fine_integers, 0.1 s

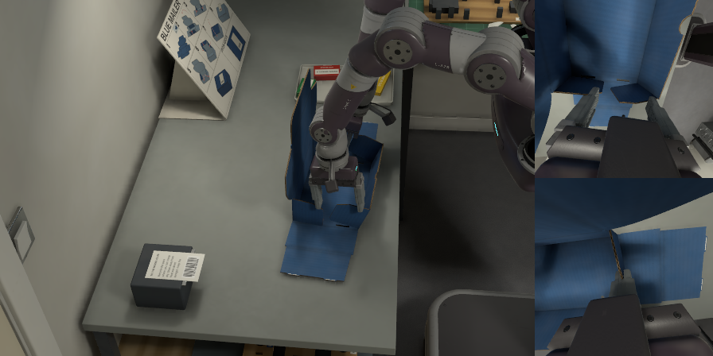R 481 -137 43, 23 2 -97, -3 -100 -2, 2. L 469 105 87, -11 1 -99, -99 13 11, 85. Base. Camera 372 1323 1321, 15 -71 -68, -99 -14 -7
48087,-13694,4332,-30996,529,-3644,236,46911,10485,8723,20257,-23060,-1240,8517,0,0,0

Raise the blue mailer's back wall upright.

48219,-13497,4268,-30914,546,-3696,0,46943,10492,8994,20264,-23052,-1221,8516,9,-2,0
